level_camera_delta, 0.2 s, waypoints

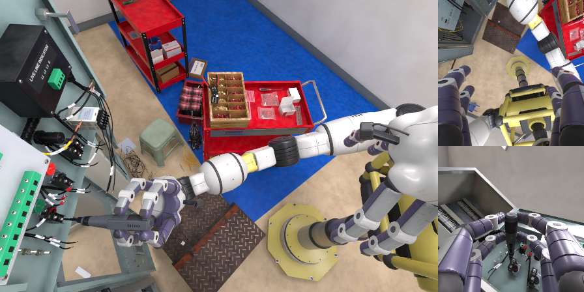R -152 532 77, -21 -86 -46, 0 -47 88, 23, tips 30 -24 234, 29 25 234, -29 25 234, -29 -25 234. L 340 458 141, 0 100 0, 36 0 93, 202, tips 29 117 235, 29 -117 235, -29 -117 235, -29 117 235. Camera 1960, 6 89 45, 100 -7 0

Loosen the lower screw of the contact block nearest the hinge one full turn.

R502499500500500501485t500523490i500468486m500469487r500532486 L500500500
